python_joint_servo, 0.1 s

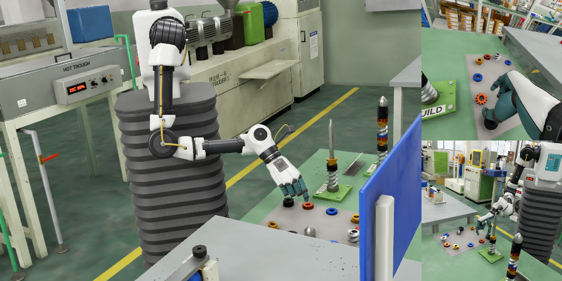R joints -16 14 103 -23 -64 96, 361 -385 51, 34 9 -94, 24 -97 0, 30, tips 15 16 124, 15 78 125, 6 43 74, -10 40 66, -21 39 60. Torso joints 410. Base. Camera 38 -1714 728, 4 94 -33, 99 -8 -11
arm.servo_j([-0.278, 0.247, 1.793, -0.402, -1.112, 1.677])
arm.gripper.move(0.030)
arm.move_thumb(0.015, 0.016, 0.124)
arm.move_index(0.015, 0.078, 0.125)
arm.move_middle(0.006, 0.043, 0.074)
arm.move_ring(-0.010, 0.040, 0.066)
arm.move_little(-0.021, 0.039, 0.060)
torso.move(0.410)
base.move(0.000, 0.000, 0.000)

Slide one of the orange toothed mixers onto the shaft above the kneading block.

arm.servo_j([-0.272, 0.247, 1.784, -0.403, -1.109, 1.677])
arm.move_thumb(0.015, 0.015, 0.124)
arm.move_index(0.015, 0.079, 0.125)
arm.move_middle(0.006, 0.044, 0.073)
